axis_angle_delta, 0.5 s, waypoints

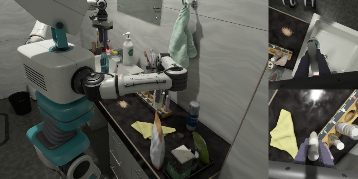R 490 -266 136, -2 1 -100, 98 19 -1, 28. L 488 200 354, -1 0 -100, -19 98 0, 21. Base. Camera -342 -742 778, 67 53 -52, 64 -77 3

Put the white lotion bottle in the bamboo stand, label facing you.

right position: 6.6 12.2 0.4; rotation: -0.02 0.00 -1.00 20.1; gripper: 2.6
left position: 0.0 0.0 0.0; gripper: 1.7
base: 0.0 0.0 0.0
